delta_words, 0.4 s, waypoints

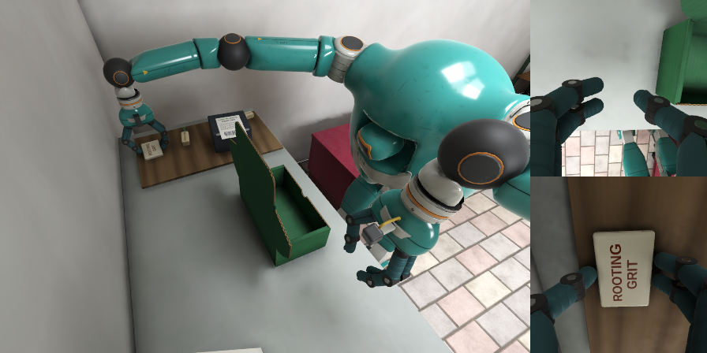R -368 505 653, 0 100 0, 88 0 47, 55, tips 0 -30 145, 12 42 146, -12 42 146. L 156 395 212, -27 96 2, -42 -14 90, 29, tips 0 23 145, 12 -23 146, -12 -22 146. Base. Camera 530, 0 70 72, 100 0 0

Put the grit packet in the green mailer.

R left 1 down 2 near 1 tipaway 0 close 19t500510498i500491500m500490500 L left 1 down 1 near 1 close 1t500500500i500500500m500500500 B500500500
